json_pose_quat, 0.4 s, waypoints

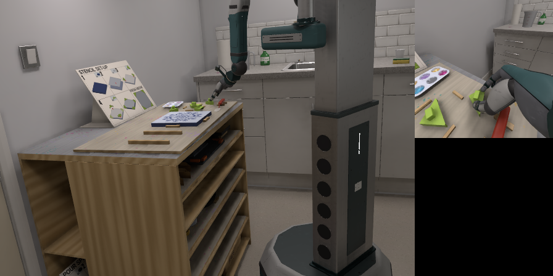R 624 69 891, 38 54 -75, 76 -65 -8, 16, tips 15 25 124, 16 68 125, 7 44 63. Base. Camera -869 1216 1227, 77 -57 -28, -61 -79 -9
{"arm": {"position": [0.624, 0.069, 0.891], "rotation": [0.182, -0.855, -0.379, -0.304], "gripper": 0.016, "thumb": [0.015, 0.025, 0.124], "index": [0.016, 0.068, 0.125], "middle": [0.007, 0.044, 0.063]}, "base": [0.000, 0.000, 0.000]}

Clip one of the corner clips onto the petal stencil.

{"arm": {"position": [0.625, 0.071, 0.899], "rotation": [0.118, -0.824, -0.525, -0.175], "gripper": 0.018, "thumb": [0.015, 0.023, 0.124], "index": [0.016, 0.069, 0.125], "middle": [0.007, 0.044, 0.069]}}
